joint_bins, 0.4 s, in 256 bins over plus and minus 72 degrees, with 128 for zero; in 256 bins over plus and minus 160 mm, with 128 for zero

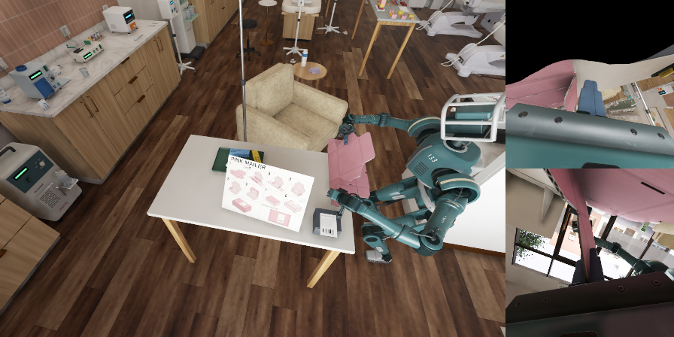R joints 41 53 -36 101 -45 58 -102, 469 -127 966, 9 99 -13, -82 0 -58, 3. L joints 84 59 -85 89 -60 53 -83, 556 211 901, 30 -68 -67, 90 -3 43, 0. Torso joints 285. Base. Camera 826 972 1929, 13 -63 -76, -98 -20 0

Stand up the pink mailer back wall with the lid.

152 117 116 102 130 144 165 0 123 119 132 115 137 129 123 0 129 128 128 128
